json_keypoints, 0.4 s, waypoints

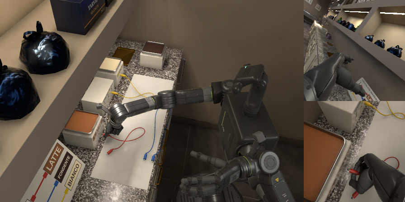R 677 -72 937, 44 39 -81, -22 -82 -52, 3, tips 18 34 106, 19 58 108, 7 44 64, -10 43 57, -22 41 52. L 367 380 1396, 92 -35 -16, -38 -90 -21, 96, tips 15 12 123, 21 -106 124, 4 -106 125, -13 -107 122, -28 -104 102. Base. Camera 518 755 2046, -6 -70 -71, -100 4 4
{"right": {"points": [623.6, -118.1, 1034.3, 679.2, -62.2, 943.2, 674.1, -81.0, 931.4], "thumb": [18.5, 33.5, 106.3], "index": [18.6, 58.0, 108.0], "middle": [6.7, 44.4, 64.1], "ring": [-9.9, 42.7, 57.0], "little": [-21.9, 41.4, 51.7]}, "left": {"points": [255.7, 422.0, 1415.2, 344.7, 327.6, 1384.5, 388.4, 432.4, 1408.4], "thumb": [15.0, 12.0, 123.1], "index": [21.1, -105.6, 124.2], "middle": [4.0, -106.2, 125.3], "ring": [-12.6, -106.9, 121.5], "little": [-28.2, -104.4, 102.2]}, "base": [0.0, 0.0, 0.000]}

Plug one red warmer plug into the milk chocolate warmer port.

{"right": {"points": [629.5, -120.4, 1032.4, 684.8, -65.6, 940.5, 680.3, -82.1, 930.1], "thumb": [18.0, 36.0, 105.0], "index": [19.2, 54.9, 106.8], "middle": [6.7, 44.4, 64.0], "ring": [-9.9, 42.9, 57.0], "little": [-21.1, 40.5, 52.5]}, "left": {"points": [255.3, 422.4, 1415.4, 344.3, 328.1, 1384.7, 388.0, 432.8, 1408.7]}, "base": [0.0, -0.2, 0.000]}
